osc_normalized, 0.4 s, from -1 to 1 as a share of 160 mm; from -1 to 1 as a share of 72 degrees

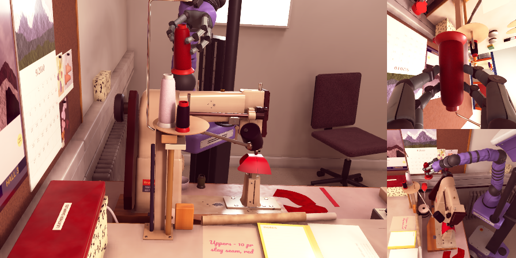R 482 392 1353, 79 17 -58, -22 98 -1, 37, tips 18 -26 146, 18 27 146, -18 24 146, -18 -23 145. Camera 1263 1132 1515, -70 -62 -35, -67 74 5

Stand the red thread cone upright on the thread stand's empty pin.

[0.018, 0.030, -0.003, 0.000, -0.001, 0.005, 0.64, 0.000, 0.000, 0.000, 0.000, 0.000, 0.000, 0.000, 0.000, 0.000, 0.000, 0.000, 0.000]
